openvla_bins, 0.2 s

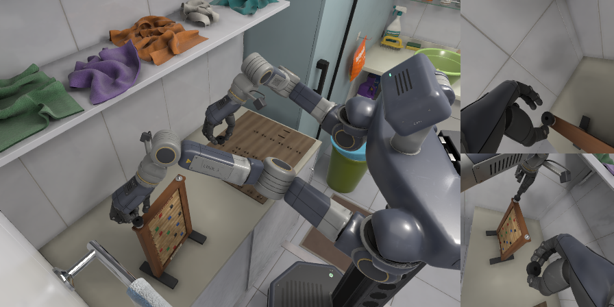R -30 -47 921, 0 71 71, -95 21 -21, 22, tips 15 28 124, 24 65 125, 6 65 125, -10 43 56, -22 42 51. L -256 159 799, -1 71 70, 90 -31 31, 38, tips 15 -20 124, 24 -73 125, 6 -73 125, -10 -40 66, -21 -39 60. Base. Camera 1852, 0 -71 -70

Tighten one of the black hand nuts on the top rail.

106 139 123 127 107 108 18 128 128 128 128 128 128 128 128 128 128 128 128 128 128 128 128 128 128 128 128 128 102 128 128 128 128 128 128 128 128 128 128 128 128 128 128 128 128 128 128
